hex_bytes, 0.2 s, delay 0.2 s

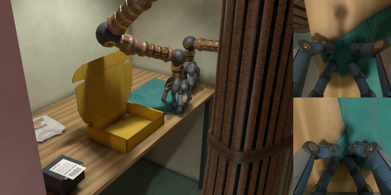R 241 808 1801, 0 100 0, -18 0 98, 21, tips 0 -21 178, 21 0 179, 0 20 179, -21 0 179. L 152 806 1552, 0 100 0, -98 0 -19, 48, tips 0 34 179, 34 0 179, 0 -34 179, -34 0 179. Base. Camera 829, 0 43 90, 100 1 0

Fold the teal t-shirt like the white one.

800800800800800800E36800800800800800800800800800800800800800800806800800800C0D800800800800800800800800800800800800800800800
